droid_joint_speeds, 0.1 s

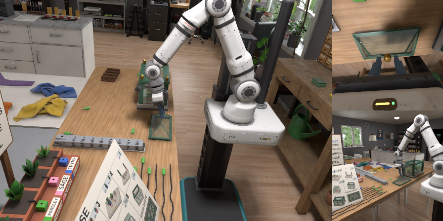R joints 88 24 124 1 47 3, 78 -369 87, 1 25 -97, -100 4 0, 34. Torso joints 534. Base. Camera 1162 -420 733, -86 5 -50, 2 100 8

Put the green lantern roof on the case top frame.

[0.04, 0.03, 0.03, 0.08, -0.08, -0.12, 0.92, -0.001, 0.000, 0.000, 0.00]
